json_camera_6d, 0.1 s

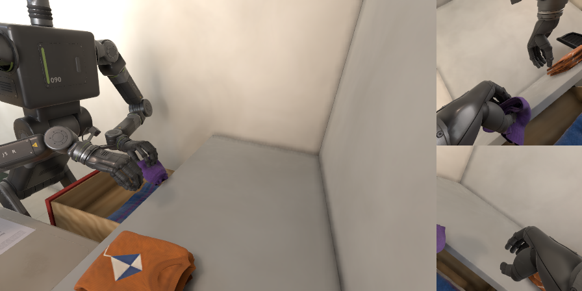R -258 115 710, 36 84 41, 93 -26 -27, 28, tips 15 25 124, 21 68 125, 4 68 125, -12 69 121, -28 71 109. L -269 78 900, 60 79 -13, -58 54 61, 13, tips 16 -36 123, 21 -63 125, 4 -64 125, -13 -61 122, -27 -62 109. Base. Camera 1304, 9 -91 -40
{"right": {"position": [-0.258, 0.115, 0.710], "rotation": [0.125, -0.473, 0.872, 0.926, -0.259, -0.273], "gripper": 0.028, "thumb": [0.015, 0.025, 0.124], "index": [0.021, 0.068, 0.125], "middle": [0.004, 0.068, 0.125], "ring": [-0.012, 0.069, 0.121], "little": [-0.028, 0.071, 0.109]}, "left": {"position": [-0.269, 0.078, 0.900], "rotation": [-0.557, 0.291, -0.778, -0.580, 0.535, 0.614], "gripper": 0.013, "thumb": [0.016, -0.036, 0.123], "index": [0.021, -0.063, 0.125], "middle": [0.004, -0.064, 0.125], "ring": [-0.013, -0.061, 0.122], "little": [-0.027, -0.062, 0.109]}, "base": [0.000, 0.000, 0.000]}

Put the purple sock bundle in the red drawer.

{"right": {"position": [-0.257, 0.116, 0.710], "rotation": [0.125, -0.473, 0.872, 0.927, -0.258, -0.272], "gripper": 0.028, "thumb": [0.015, 0.025, 0.124], "index": [0.021, 0.068, 0.125], "middle": [0.004, 0.068, 0.125], "ring": [-0.012, 0.069, 0.121], "little": [-0.028, 0.071, 0.109]}, "left": {"position": [-0.290, 0.078, 0.894], "rotation": [-0.630, 0.263, -0.731, -0.578, 0.470, 0.667], "gripper": 0.001, "thumb": [0.016, -0.044, 0.120], "index": [0.021, -0.059, 0.123], "middle": [0.004, -0.062, 0.124], "ring": [-0.012, -0.060, 0.121], "little": [-0.027, -0.062, 0.109]}, "base": [0.000, 0.000, 0.000]}
